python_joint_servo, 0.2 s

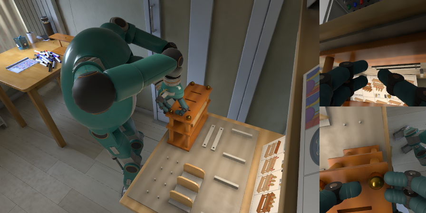R joints 120 91 -102 133 -70 77 92, 321 -264 193, 1 2 -100, -85 53 0, 26, tips 0 -22 129, 12 21 130, -12 21 131. L joints 67 25 -76 124 -162 69 151, 345 -149 67, 47 -63 -61, 80 60 0, 12, tips 0 15 145, 12 -14 147, -12 -14 147. Torso joints 484. Base. Camera 323 -867 753, -6 75 -66, 100 4 -5
right.servo_j([2.088, 1.593, -1.777, 2.314, -1.230, 1.346, 1.604])
right.gripper.move(0.026)
right.move_thumb(0.000, -0.022, 0.129)
right.move_index(0.012, 0.021, 0.130)
right.move_middle(-0.012, 0.021, 0.131)
left.servo_j([1.162, 0.433, -1.333, 2.169, -2.833, 1.199, 2.640])
left.gripper.move(0.012)
left.move_thumb(0.000, 0.015, 0.145)
left.move_index(0.012, -0.014, 0.147)
left.move_middle(-0.012, -0.014, 0.147)
torso.move(0.484)
base.move(0.000, 0.000, 0.000)

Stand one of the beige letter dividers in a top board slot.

right.servo_j([2.084, 1.601, -1.714, 2.299, -1.193, 1.395, 1.242])
right.move_thumb(0.000, -0.022, 0.130)
right.move_index(0.012, 0.022, 0.131)
left.servo_j([1.162, 0.432, -1.333, 2.167, -2.833, 1.198, 2.641])
left.gripper.move(0.013)
